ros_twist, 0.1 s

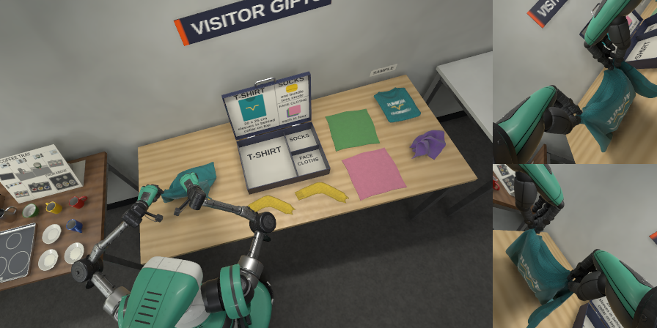R 568 -84 1101, 37 2 -93, 84 42 34, 0, tips 15 39 124, 22 52 126, 3 52 126, -12 47 122, -27 48 109. L 563 70 1104, 38 -2 -93, -84 42 -35, 0, tips 14 -43 124, 23 -54 127, 4 -46 124, -12 -47 122, -28 -49 110. Base. Camera -50 -416 2270, 48 4 -87, -20 -97 -16

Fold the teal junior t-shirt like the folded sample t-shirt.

right_twist: {linear: {x: 0.000, y: 0.000, z: 0.000}, angular: {x: 0.00, y: 0.00, z: 0.00}}
right_gripper: {position: 0.000}
right_thumb: {thumb_x: 0.000, thumb_y: 0.000, thumb_z: 0.000}
right_index: {index_x: 0.000, index_y: 0.000, index_z: 0.000}
right_middle: {middle_x: 0.000, middle_y: 0.000, middle_z: 0.000}
right_ring: {ring_x: 0.000, ring_y: 0.000, ring_z: 0.000}
right_little: {little_x: 0.000, little_y: 0.000, little_z: 0.000}
left_twist: {linear: {x: 0.000, y: 0.000, z: 0.000}, angular: {x: 0.00, y: 0.00, z: 0.00}}
left_gripper: {position: 0.000}
left_thumb: {thumb_x: 0.000, thumb_y: 0.000, thumb_z: 0.000}
left_index: {index_x: 0.000, index_y: 0.000, index_z: 0.000}
left_middle: {middle_x: 0.000, middle_y: 0.000, middle_z: 0.000}
left_ring: {ring_x: 0.000, ring_y: 0.000, ring_z: 0.000}
left_little: {little_x: 0.000, little_y: 0.000, little_z: 0.000}
cmd_vel: {linear: {x: -0.103, y: -0.008}, angular: {z: 0.02}}
